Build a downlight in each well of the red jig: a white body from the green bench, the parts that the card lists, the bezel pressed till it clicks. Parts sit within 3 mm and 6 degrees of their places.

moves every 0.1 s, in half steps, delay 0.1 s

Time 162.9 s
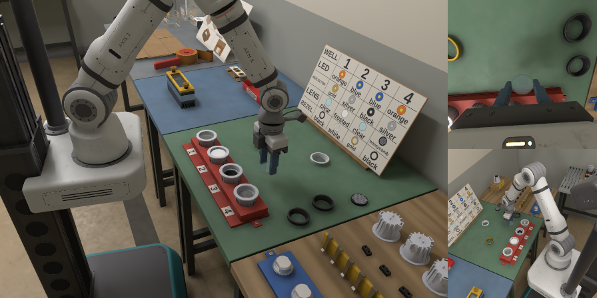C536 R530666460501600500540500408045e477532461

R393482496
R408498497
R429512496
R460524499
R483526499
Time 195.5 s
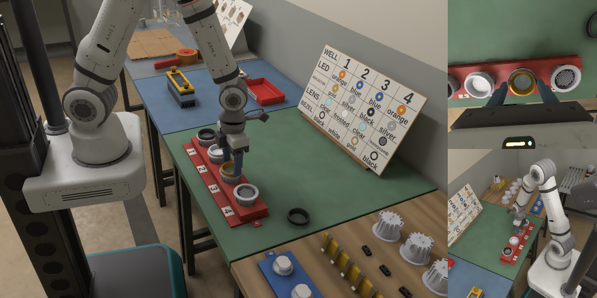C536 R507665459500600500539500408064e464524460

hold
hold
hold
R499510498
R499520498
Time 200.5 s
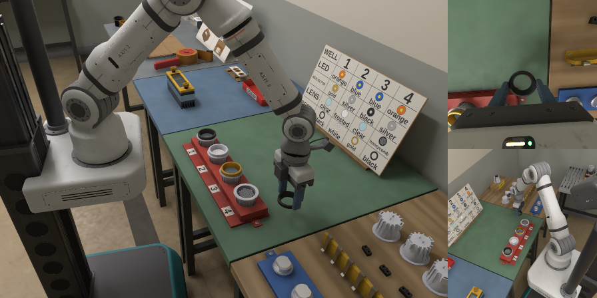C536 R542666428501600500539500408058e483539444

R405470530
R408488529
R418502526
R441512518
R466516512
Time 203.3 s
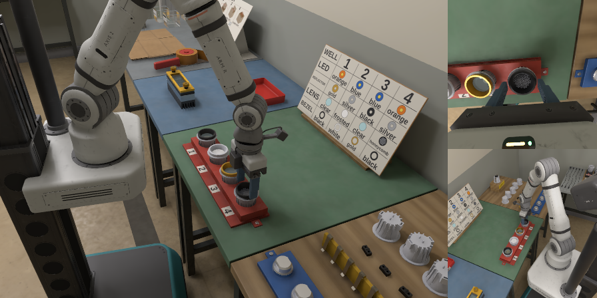C536 R516665436500600500539500408060e468527448

hold
hold
hold
R500510500
R500520500
R500526500
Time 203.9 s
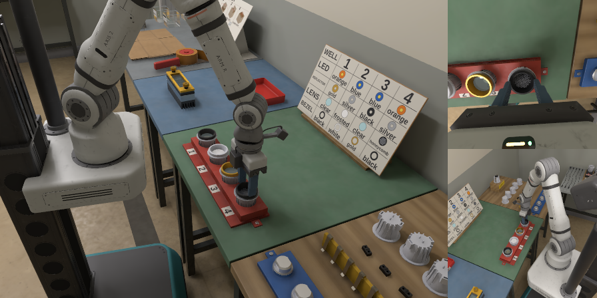C536 R516665436500600500539500408048e468527448

R502530499
R502532499
hold
hold
R500516500
R500498500
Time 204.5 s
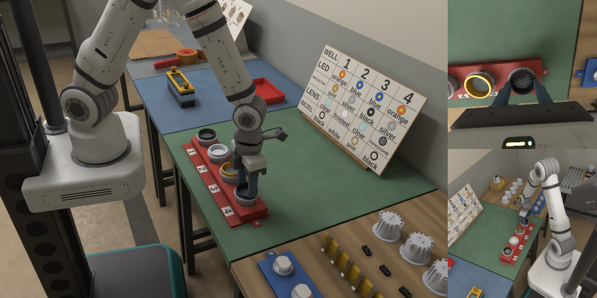C536 R516665436500600500539500408048e469528448

R500484500
R499466504500500500540
R494444513499500498540
R489428525500500500540
R482420540500500500540
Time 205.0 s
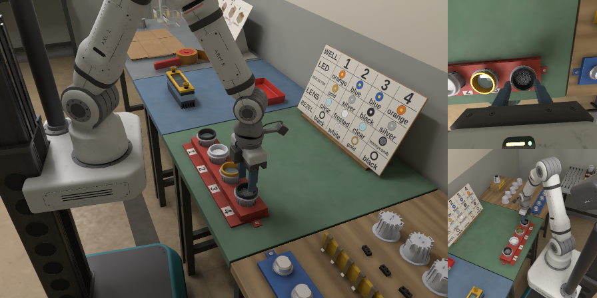C536 R516659437500600500539500408048e464524450

R477422552500500500540
R476432559500500500540
R477442556500500500535
R482458542
R488472527
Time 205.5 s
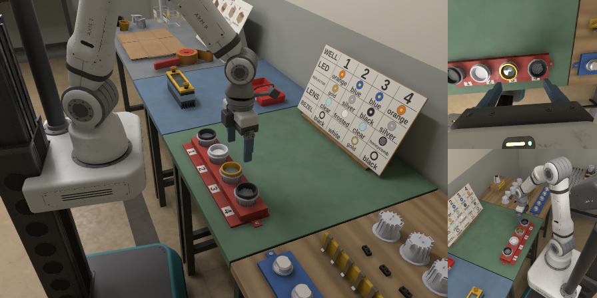C536 R511641449500600500539500408093e446516458

R494488513
R499496504
hold
hold
hold
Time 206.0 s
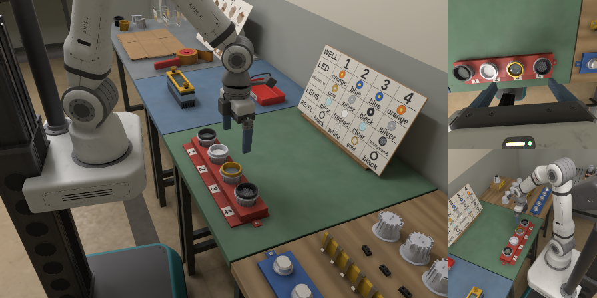C536 R509637453500600500539500408110e441515460

hold
hold
hold
hold
hold
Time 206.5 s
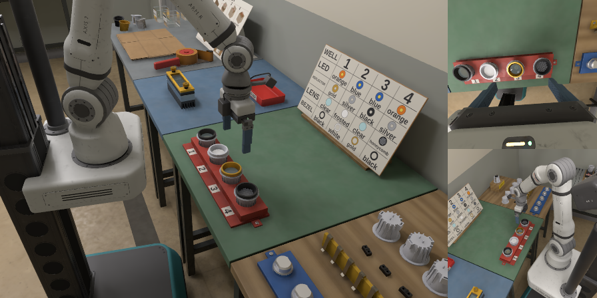C536 R509638453500600500539500408110e441515460

hold
hold
hold
hold
hold
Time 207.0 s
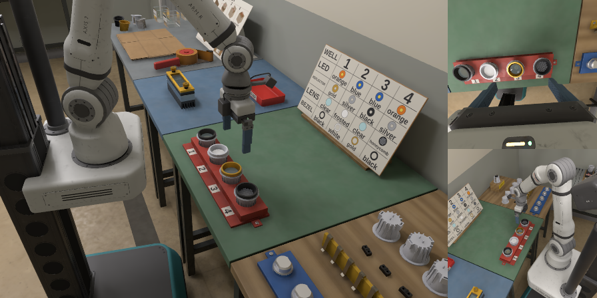C536 R509638453500600500539500408110e441515460

done
